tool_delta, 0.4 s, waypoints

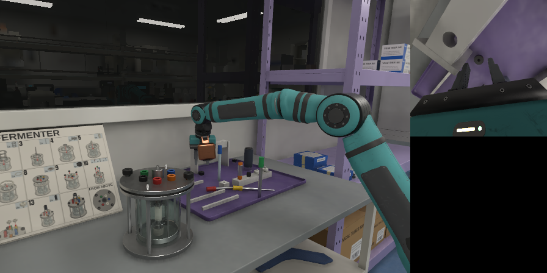R -9 344 1203, -2 98 17, 99 0 10, 40. Base. Camera 1212, 0 19 98, 100 -2 0

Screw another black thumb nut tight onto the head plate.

R493499545500500499500 B500500500
